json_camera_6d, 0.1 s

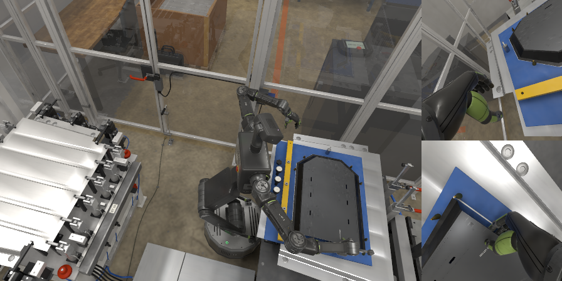R 755 576 1662, 24 -31 92, -11 93 35, 0, tips 18 38 124, 27 54 126, 3 52 125, -12 54 119, -24 59 108. L 574 -96 2067, -3 62 78, -100 -1 -3, 59, tips 15 -9 124, 21 -84 125, 4 -84 125, -13 -85 122, -28 -87 109. Base. Camera 1865, 3 -62 -78
{"right": {"position": [0.755, 0.576, 1.662], "rotation": [0.965, 0.182, -0.189, -0.108, 0.932, 0.347], "gripper": 0.000, "thumb": [0.018, 0.038, 0.124], "index": [0.027, 0.054, 0.126], "middle": [0.003, 0.052, 0.125], "ring": [-0.012, 0.054, 0.119], "little": [-0.024, 0.059, 0.108]}, "left": {"position": [0.574, -0.096, 2.067], "rotation": [0.016, 0.785, -0.619, -0.999, -0.007, -0.035], "gripper": 0.059, "thumb": [0.015, -0.009, 0.124], "index": [0.021, -0.084, 0.125], "middle": [0.004, -0.084, 0.125], "ring": [-0.013, -0.085, 0.122], "little": [-0.028, -0.087, 0.109]}, "base": [0.000, 0.000, 0.000]}

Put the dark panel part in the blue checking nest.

{"right": {"position": [0.753, 0.583, 1.671], "rotation": [0.970, 0.178, -0.166, -0.114, 0.935, 0.336], "gripper": 0.000, "thumb": [0.010, 0.062, 0.113], "index": [0.020, 0.037, 0.119], "middle": [0.004, 0.047, 0.122], "ring": [-0.011, 0.050, 0.118], "little": [-0.025, 0.057, 0.107]}, "left": {"position": [0.574, -0.096, 2.067], "rotation": [0.016, 0.785, -0.620, -0.999, -0.007, -0.034], "gripper": 0.059, "thumb": [0.015, -0.010, 0.125], "index": [0.021, -0.084, 0.125], "middle": [0.004, -0.084, 0.125], "ring": [-0.013, -0.085, 0.122], "little": [-0.027, -0.086, 0.109]}, "base": [0.000, 0.000, 0.000]}
